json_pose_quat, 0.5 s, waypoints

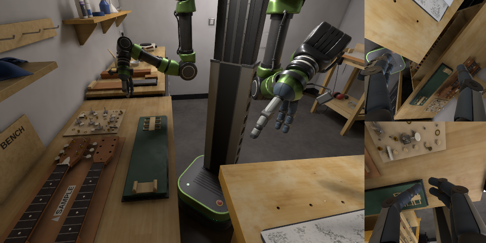R 335 -395 152, 0 0 -100, -83 -56 0, 14, tips 0 -16 146, 12 15 147, -12 15 147. L 440 324 274, 27 -9 -96, 91 -31 29, 126, tips 0 75 145, 12 -74 147, -12 -74 147. Base. Camera 880 360 557, -67 -49 -56, -58 81 -2
{"right": {"position": [0.335, -0.395, 0.152], "rotation": [0.000, -0.883, 0.470, -0.001], "gripper": 0.014, "thumb": [0.000, -0.016, 0.146], "index": [0.012, 0.015, 0.147], "middle": [-0.012, 0.015, 0.147]}, "left": {"position": [0.440, 0.324, 0.274], "rotation": [0.120, 0.803, 0.577, 0.085], "gripper": 0.126, "thumb": [0.000, 0.075, 0.145], "index": [0.012, -0.074, 0.147], "middle": [-0.012, -0.074, 0.147]}, "base": [0.000, 0.000, 0.000]}

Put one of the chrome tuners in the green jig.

{"right": {"position": [0.378, -0.416, 0.172], "rotation": [-0.021, -0.825, 0.564, -0.001], "thumb": [0.000, -0.016, 0.145], "index": [0.012, 0.014, 0.147], "middle": [-0.012, 0.014, 0.147]}, "left": {"position": [0.440, 0.323, 0.273]}}
